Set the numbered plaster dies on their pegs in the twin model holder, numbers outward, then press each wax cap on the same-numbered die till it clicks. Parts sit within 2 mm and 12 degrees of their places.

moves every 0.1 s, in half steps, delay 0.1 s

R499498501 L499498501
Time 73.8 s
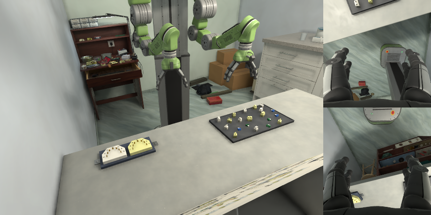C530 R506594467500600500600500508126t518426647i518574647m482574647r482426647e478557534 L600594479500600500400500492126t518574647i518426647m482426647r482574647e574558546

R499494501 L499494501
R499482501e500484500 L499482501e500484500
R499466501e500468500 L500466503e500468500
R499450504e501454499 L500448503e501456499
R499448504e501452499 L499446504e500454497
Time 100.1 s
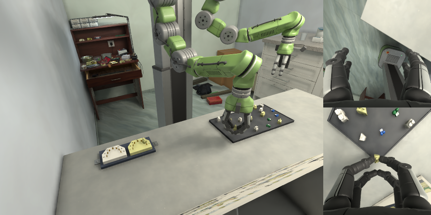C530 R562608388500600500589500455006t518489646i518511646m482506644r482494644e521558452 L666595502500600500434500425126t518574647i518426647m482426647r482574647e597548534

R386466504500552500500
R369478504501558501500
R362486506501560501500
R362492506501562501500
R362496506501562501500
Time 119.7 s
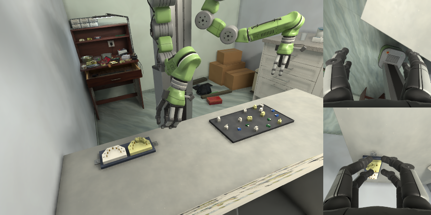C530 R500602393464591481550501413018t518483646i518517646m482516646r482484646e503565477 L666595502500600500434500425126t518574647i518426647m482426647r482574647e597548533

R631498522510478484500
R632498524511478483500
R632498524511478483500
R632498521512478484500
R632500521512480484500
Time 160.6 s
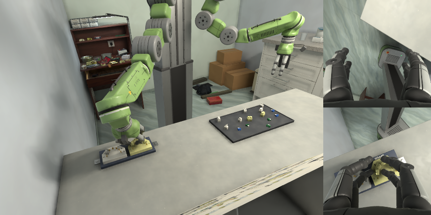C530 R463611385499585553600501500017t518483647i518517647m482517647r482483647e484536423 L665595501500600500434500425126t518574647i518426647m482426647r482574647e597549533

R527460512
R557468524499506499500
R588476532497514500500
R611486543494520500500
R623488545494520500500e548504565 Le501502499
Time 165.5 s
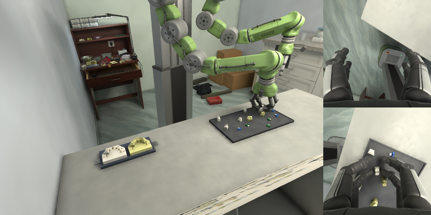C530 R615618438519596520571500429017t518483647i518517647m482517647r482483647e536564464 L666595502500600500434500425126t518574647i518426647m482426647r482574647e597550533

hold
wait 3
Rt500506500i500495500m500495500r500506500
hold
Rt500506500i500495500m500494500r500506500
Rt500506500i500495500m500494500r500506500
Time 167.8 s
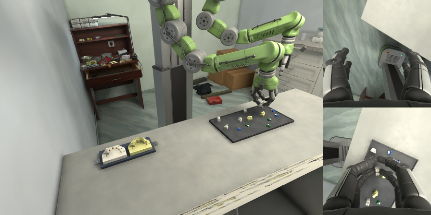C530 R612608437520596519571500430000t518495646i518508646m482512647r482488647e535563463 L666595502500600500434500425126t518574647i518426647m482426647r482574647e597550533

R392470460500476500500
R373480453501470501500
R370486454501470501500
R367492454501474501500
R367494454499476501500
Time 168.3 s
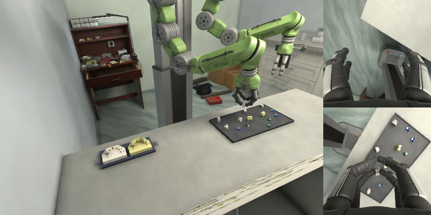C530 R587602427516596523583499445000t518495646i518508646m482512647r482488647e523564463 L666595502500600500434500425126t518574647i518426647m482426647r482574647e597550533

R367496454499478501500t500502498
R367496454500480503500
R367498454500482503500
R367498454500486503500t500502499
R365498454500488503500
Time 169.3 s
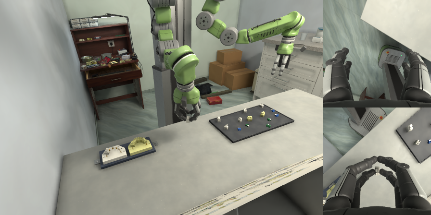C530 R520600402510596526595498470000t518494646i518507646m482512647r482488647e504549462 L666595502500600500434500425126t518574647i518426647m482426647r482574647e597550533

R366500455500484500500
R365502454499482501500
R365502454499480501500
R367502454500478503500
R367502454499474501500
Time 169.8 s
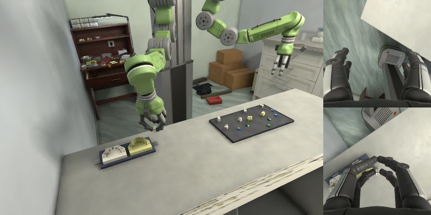C530 R483600388506596528599498484000t518494646i518507646m482512647r482488647e495543448 L666595501500600500434500425126t518574647i518426647m482426647r482574647e597550533

R367502454497472503500
R369504455497472503500
R375506458499470501500
R390510464499474501500
R412512471497480503500e454456453 Le501502499
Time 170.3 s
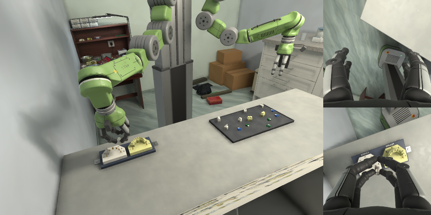C530 R450602376499596529600498509000t518494646i518507646m482512647r482488647e481537431 L665595501500600500434500425126t518574647i518426647m482426647r482574647e597550533

R443516482e468470470
R467516491e483494483 Le501504499
R487512499e493512496 Le500500500
hold
R500498503
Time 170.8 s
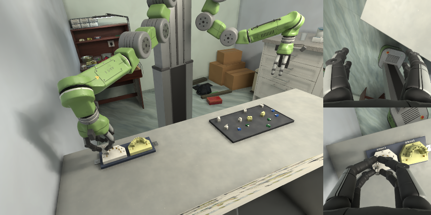C530 R439606372497596528599499515000t518494646i518507646m482512647r482488647e474532424 L665595501500600500434500425126t518574647i518426647m482426647r482574647e597551533

hold
hold
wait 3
R502498504
R503498506
hold
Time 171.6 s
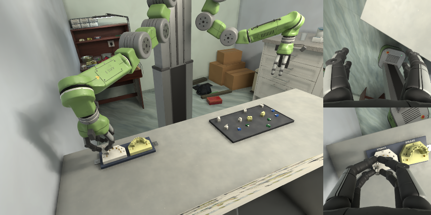C530 R439606372496596528599499515000t518494646i518507646m482512647r482488647e474532424 L665595501500600500434500425126t518574647i518426647m482426647r482574647e597550533

hold
hold
R500508500
R500516500
R501518501
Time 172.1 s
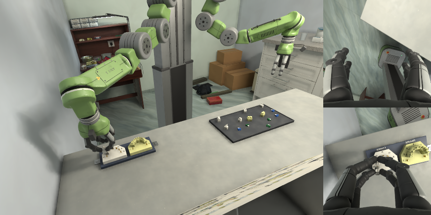C530 R440607372497596528599499515000t518494646i518507646m482512647r482488647e474533424 L665595501500600500434500425126t518574647i518426647m482426647r482574647e597550533

R503516503
R502512504
R500510506
R500508506
R500508506
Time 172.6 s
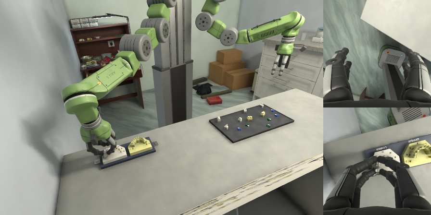C530 R440611373496596528599499515000t518494646i518507646m482512647r482488647e474534424 L665595501500600500434500425126t518574647i518426647m482426647r482574647e597550533

R500508503
R500510503
hold
R500500503
hold
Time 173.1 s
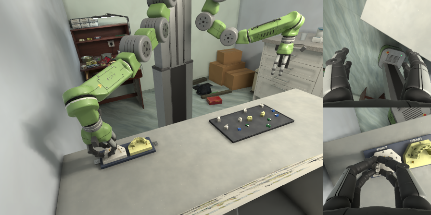C530 R440613373497596528599499515000t518494646i518507646m482512647r482488647e473535423 L665595501500600500434500425126t518574647i518426647m482426647r482574647e597550533

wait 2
Rt500501500i500497499m500494498r500506498
Rt500496500i500502500m500498498r500502498
Rt500491501i500508501m500503499r500497499
Rt500490501i500509501m500504500r500495500
Rm500504500r500495500
Ri500504500
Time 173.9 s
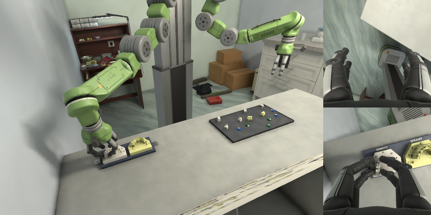C530 R440614373497596528599499515013t518485647i518514647m482515647r482485647e473535423 L665595501500600500434500425126t518574647i518426647m482426647r482574647e597550533

Rr500499500
hold
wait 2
R500480503
R503464503500498500500
R514456505
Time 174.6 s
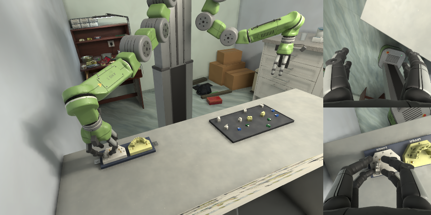C530 R440611373496596528599499515017t518483647i518517647m482517647r482483647e474535424 L665595501500600500434500425126t518574647i518426647m482426647r482574647e597550533

R533462515500494500500
R566470524499484499500
R600478534497470497500
R623486542496460499500
R631490545496456499500
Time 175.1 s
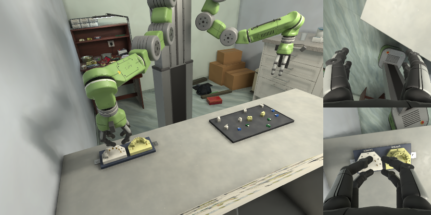C530 R455604378493597525595499530017t518483647i518517646m482517647r482483647e483537433 L665595501500600500434501425126t518574647i518426647m482426647r482574647e597550533

R634494545496454496500
R634496545496452496500
R634498545496452496500
R634498545497452494500
R634498545497452494500
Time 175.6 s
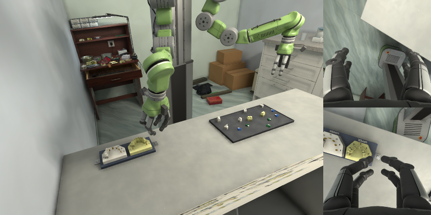C530 R489602389486598515575501566017t518483647i518517646m482517647r482483647e500543455 L666595502500600500434500425126t518574647i518426647m482426647r482574647e597550533

R634500545497452492500
R634500545497454492500
R634500545498452493500e519498535
R634500545498452493500
R633502544497452492500
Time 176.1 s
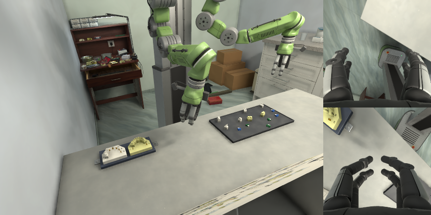C530 R524602400485599506541500591017t518483647i518517646m482517647r482483647e506545468 L666595502500600500434500425126t518574647i518426647m482426647r482574647e597550533

R633504544498454490500
R634502545500454492500
R634502542500452492500
R633504544500452492500
R634504545501452490500
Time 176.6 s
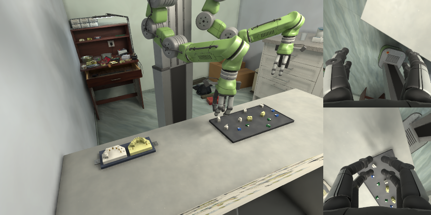C530 R558602411490599500500500600017t518483647i518517646m482517647r482483647e513546470 L666595502500600500434500425126t518574647i518426647m482426647r482574647e597550533

R633504544501452490500
R633506544503454491500
R634506542503454491500e572488480
R631510542503454491500e576482481
R624514541503456491500e577486485 Le501498499
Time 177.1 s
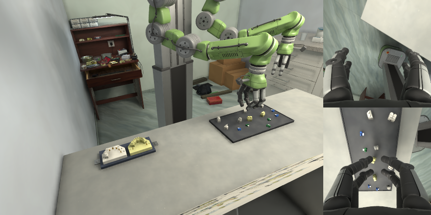C530 R592604422495600498460500592017t518483647i518517646m482517647r482483647e528545465 L666595502500600500434500425126t518574647i518426647m482426647r482574647e597550533

R605520534503464491500
R583524526501474493500
R548526516501484496500
R523524508
hold
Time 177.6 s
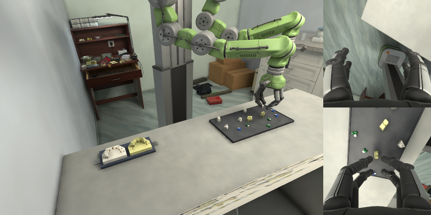C530 R614610429499600500439499579017t518483647i518517647m482517647r482483647e544542463 L666595502500600500434500425126t518574647i518426647m482426647r482574647e597550533

R499504501500500497500
hold
hold
hold
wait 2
R496498499
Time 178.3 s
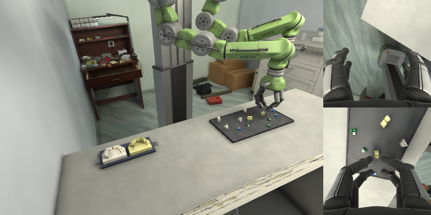C530 R614611430500600500439500579017t518483647i518517647m482517647r482483647e544543463 L666595502500600500434500425126t518574647i518426647m482426647r482574647e597550533

R494498497
hold
hold
hold
R499508501
R499518501
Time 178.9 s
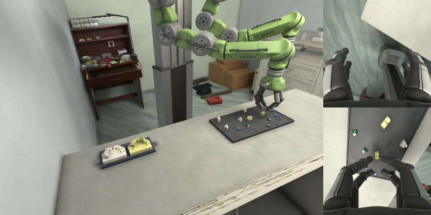C530 R614611429500600500439500579017t518483647i518517647m482517647r482483647e544543463 L666595502500600500434500425126t518574647i518426647m482426647r482574647e597550533

R499524501
R497524500
R497522500
R497518500
R497512500
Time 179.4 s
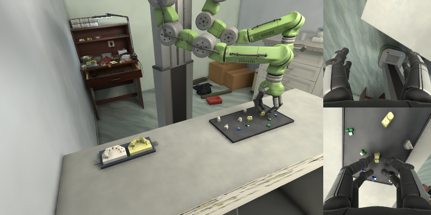C530 R614618429500600500439500579017t518483647i518517646m482517647r482483647e545545463 L666595502500600500434500425126t518574647i518426647m482426647r482574647e597550533

R496508502
R497504500
hold
R499498501500502500500
hold
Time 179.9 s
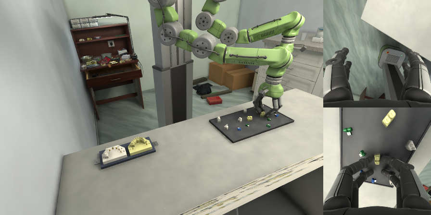C530 R614619429500600500439500579017t518483647i518517647m482517647r482483647e545546462 L666595502500600500434500425126t518574647i518426647m482426647r482574647e597550533

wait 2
Rt500506500i500495500m500495500r500505500
hold
Rt500506499i500495500m500495500r500505500
Rt500502499i500499499m500499499r500501499
Rt500506497i500493497m500494497r500506497
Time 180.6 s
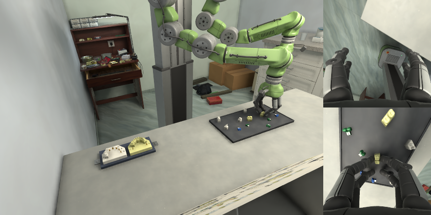C530 R614619429500600500439500580010t518488647i518514647m482513647r482487647e545546462 L666595502500600500434500425126t518574647i518426647m482426647r482574647e597550533

R497500500t500510496i500486494m500488495r500512495
Rt500512495i500483493m500485494r500515494
Rt500511495m500489495r500511495
R496496502t500511495i500483493
R496492502
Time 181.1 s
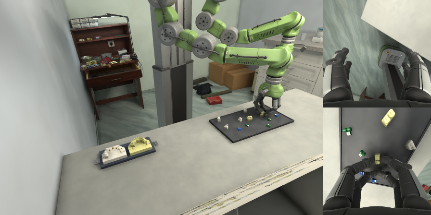C530 R614619429500600500439500580007t518490646i518513646m482506644r482494644e545546462 L666595502500600500434500425126t518574647i518426647m482426647r482574647e597550533

R497488500r500509496
R499484499
R497486500
R497492500
hold
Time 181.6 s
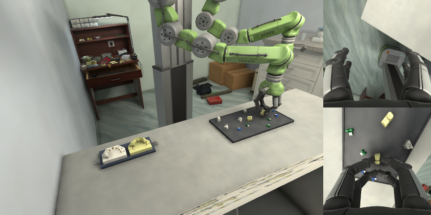C530 R614617429500600500439500580007t518490646i518513646m482506644r482494644e545545463 L666595502500600500434500425126t518574647i518426647m482426647r482574647e597550533

hold
hold
R499480501
R494460500
R477446495500506500500
R452448484500514500500
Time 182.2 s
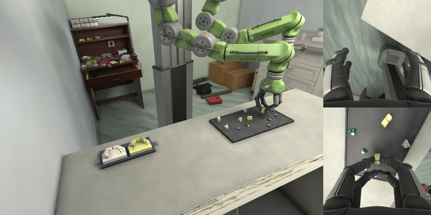C530 R614613429500600500439500579007t518490646i518513646m482506644r482494644e544544463 L666595502500600500434500425126t518574647i518426647m482426647r482574647e597550533

R419456472500526500500
R389470460500538500500
R372482455501546501500
R366486452501548501500
R366490452501548501500
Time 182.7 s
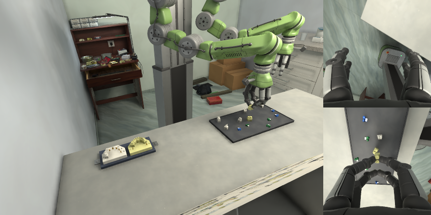C530 R593603421501600500462500592003t518491646i518511646m482506644r482494644e528546465 L666595502500600500434500425126t518574647i518426647m482426647r482574647e597550533

R369494452500546503500e437502517
R369498452500546503500e445500517
R366498452500548503500e452500515
R365500454500548503500e459502514
R366498452500548503500e468500508
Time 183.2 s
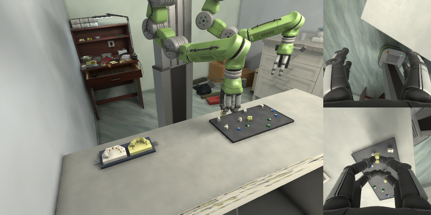C530 R563601410501600500498500600003t518491646i518511646m482506644r482494644e512547469 L666595502500600500434500425126t518574647i518426647m482426647r482574647e597549533

R366500452500548503500e473498502 Le500502500
R367502454500546503500
R366502452500546503500
R366502452500546503500
R366504452499548501500
